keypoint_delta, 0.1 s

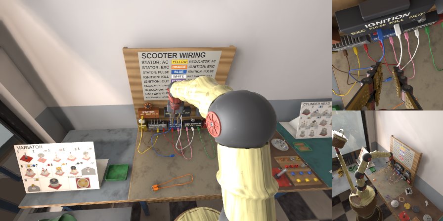R 61 600 593, 4 98 18, 98 -1 -18, 23. Base. Camera 863, 0 65 76, 100 0 0

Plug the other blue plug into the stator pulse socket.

R492511480510499505506499491 B500500500
